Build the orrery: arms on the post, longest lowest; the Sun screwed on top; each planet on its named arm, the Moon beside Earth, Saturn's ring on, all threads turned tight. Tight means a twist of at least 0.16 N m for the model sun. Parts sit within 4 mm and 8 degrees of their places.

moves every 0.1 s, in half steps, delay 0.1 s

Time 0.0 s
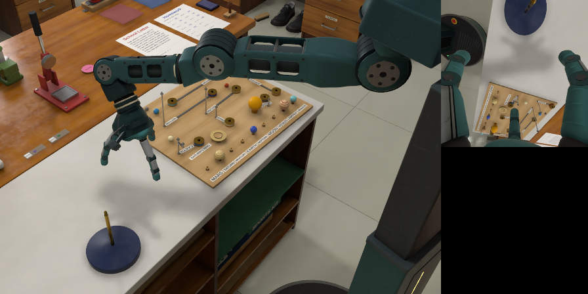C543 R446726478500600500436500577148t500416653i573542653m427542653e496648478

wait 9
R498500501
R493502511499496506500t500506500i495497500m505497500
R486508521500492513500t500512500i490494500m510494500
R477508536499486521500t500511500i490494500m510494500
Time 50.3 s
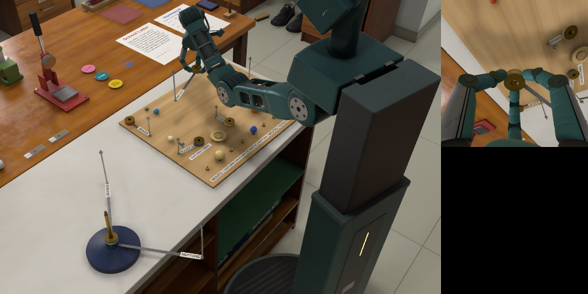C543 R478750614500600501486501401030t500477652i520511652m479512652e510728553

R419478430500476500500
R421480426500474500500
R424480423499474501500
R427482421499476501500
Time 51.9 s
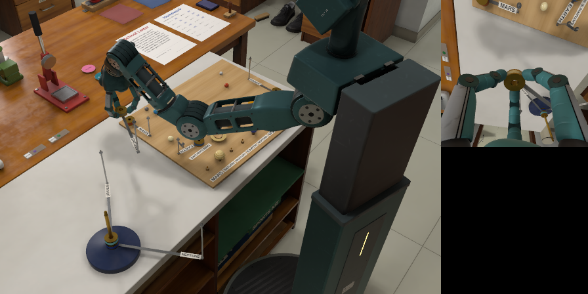C543 R424739539500600500559500419030t500477652i520511652m479512652e482725512

R478498393499474501500i481487489
R484498394500474500500i481487489
R488500392499474499500i481487489
R492502391499474499500i481487489
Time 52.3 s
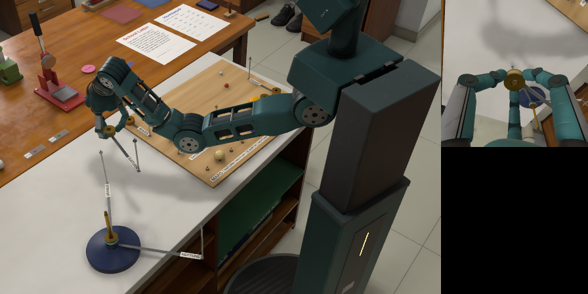C543 R419739516500600501574501433030t500477652i520511652m479512652e480727499

R498502391499474501500i481487489
R502502393499474501500i481487489
R507502391500474500500i481486489
R511502393500474500500i481486489
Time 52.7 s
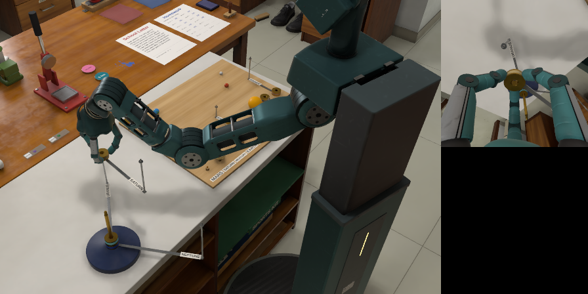C543 R419739493499600500586501448030t500477652i520511652m479512652e481728487

R515504394499474499500i481486489
R518504400499474499500i481486489
R520504411499478501500i481486489
R520504423499480501500i481486489m518488490
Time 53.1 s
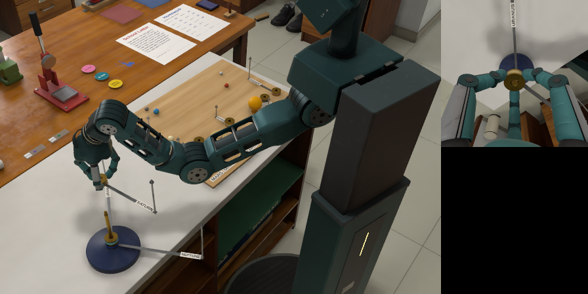C543 R421740470500600500594500466030t500477652i520511652m479512652e483729474

R518504435499484499500i481486489m518488490
R515502449499486499500i481486488m518488490
R512502463500490500500i481486488m518488490
R509500478500494500500i481486488m518488490
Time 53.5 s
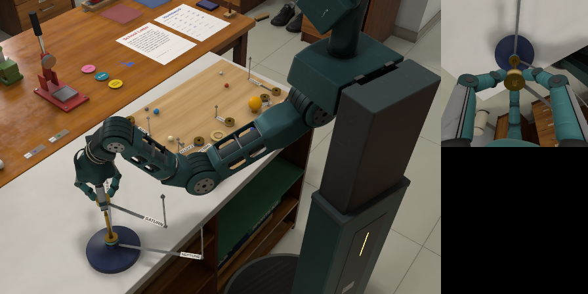C543 R425741455500600500598500479030t500477652i520511652m479512652e486731467

R506500489i481486489m518488490
Ri481486489m518488490
R500498500i481486489m518488490
Ri481486489m518488490
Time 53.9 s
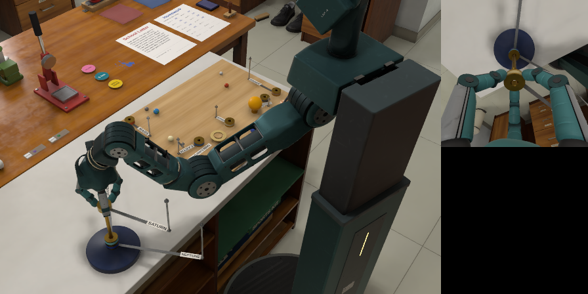C543 R427742452500600500598500481030t500477652i520511652m479512652e487731465

Ri481486489m518488490
Ri481486489m518488490
R500504503i481486489m518488490
R498514504499500501500i481486489m518488490
R497528503i481486489m518488490
R499544501i481486489m518488490
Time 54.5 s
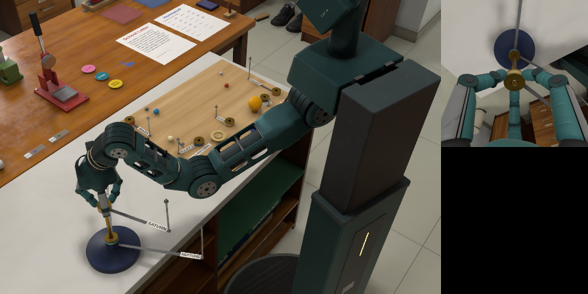C543 R426743452500600500598500481030t500477652i520511652m479512652e488732466

R500556500i481486489m518488490
R501564501i481486489m518488491
R500568500i481486489m518488491
R500568500i481486489m518488491
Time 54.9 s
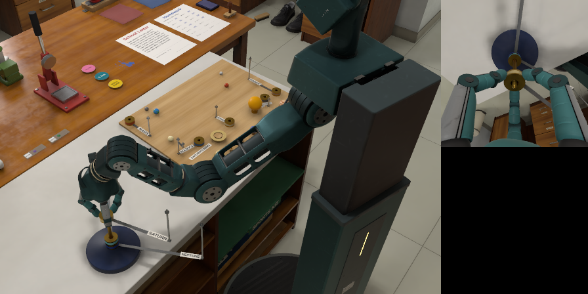C543 R426754452500600499598500481030t500477652i520511652m479512652e491739467

R500560500i481486489m518488490
R500550500i481486489m518488490
R500538500i481486489m518488490
R500528500i481486489m518488490
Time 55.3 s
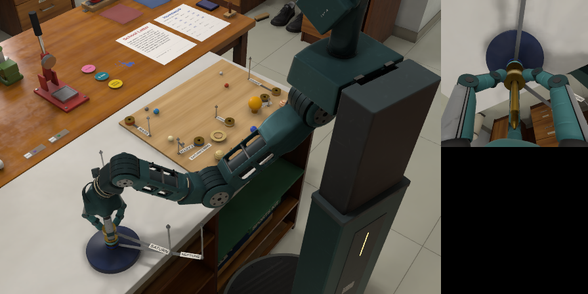C543 R426767452500600499598500481030t500477652i520511652m479512652e496745469

R500516500i481485489m518488490
Ri481485489m518488490
Ri481485489m518488491
Ri481485489m518488491
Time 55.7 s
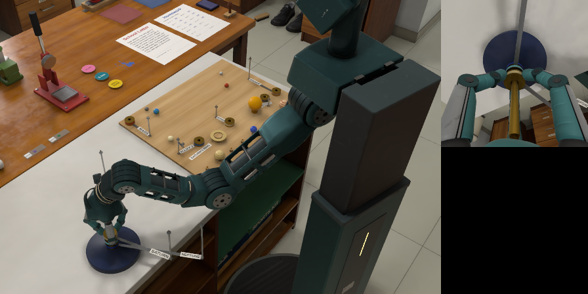C543 R426772452499600499598500481030t500477652i520511652m479512652e497747469

Ri481485489m518488491
R500500500t500508497i490492495m509494496
Rt500499500i499500500m501500500
Ri501500500m499500500
Rt500499500i501501500m499501500
Rt500498499i501501499m499501499
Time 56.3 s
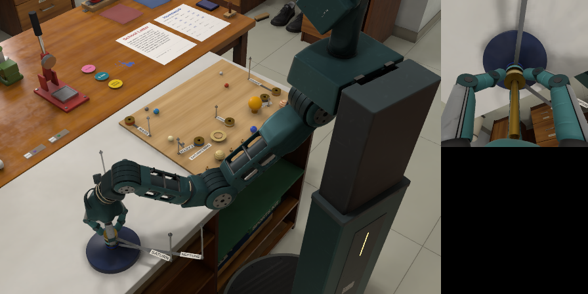C543 R426772452499600499598500481034t500475652i522513653m477513653e497747469

Rt500497499i502501499m498501499
Rt500494500i506504499m494503499
Rt500494501m496503500
hold
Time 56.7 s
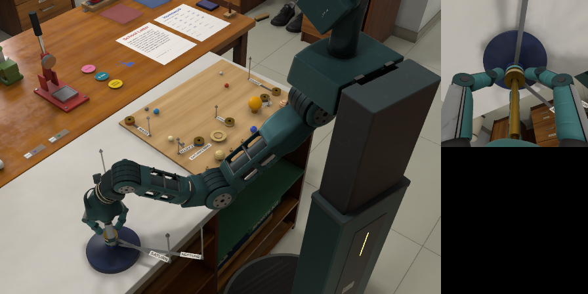C543 R426772452499600499598500481043t500471652i525515652m474515652e497747469

Ri501501501
hold
hold
R501480501t500499500
R500456500
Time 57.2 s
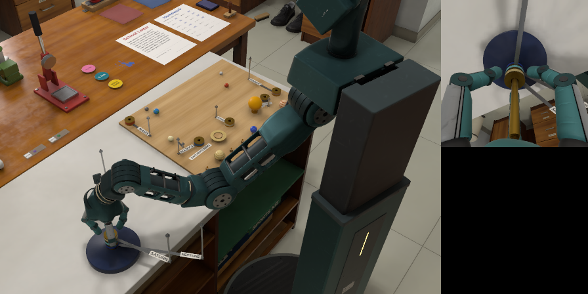C543 R426772452500600499598500481048t500468652i528516653m472516652e497747469

R499426501i501500500
R499406501
R498394504
R498394513500504500500
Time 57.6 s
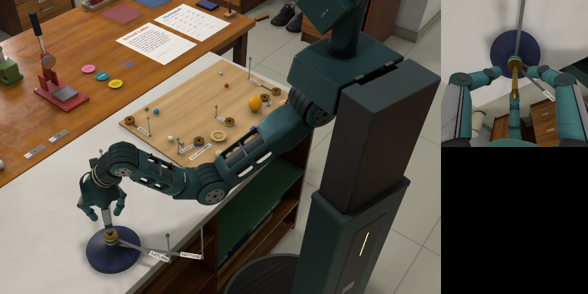C543 R426755452499600499598501481049t500467652i528516653m472516652e493741468

R489410541500510500500
R480432572501518499500
R480454594501524499500
R481468604500526500500
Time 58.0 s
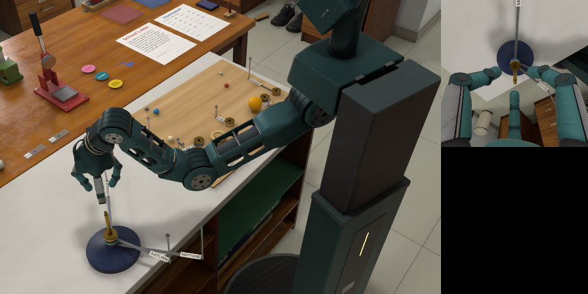C543 R423737463499600500596501472049t500467652i528516653m472516652e484729470

R484478607500526500500
R489486607500526500500
R493492609500526500500
R498494610500528500500
